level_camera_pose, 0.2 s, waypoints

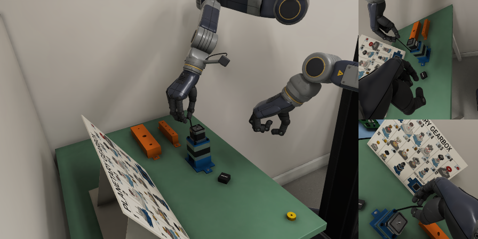R -16 412 782, 0 100 1, -74 1 -68, 10, tips 15 34 124, 23 59 126, 6 59 125, -10 40 66, -22 39 60. L 210 436 683, 0 100 0, 87 0 -49, 7, tips 17 -32 106, 18 -63 108, 7 -43 74, -10 -40 66, -21 -39 59. Base. Camera 607, -4 47 88, 100 9 0
R496603445500600501426501432010t500500500i500500500m500500500r500500500l500500500 L552609421500600500587500451007t500500500i500500500m500500500r500500500l500500500 B500500500

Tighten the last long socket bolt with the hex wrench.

R497603447500600500407500463009t500500501m500499500 Li500501500l500500499
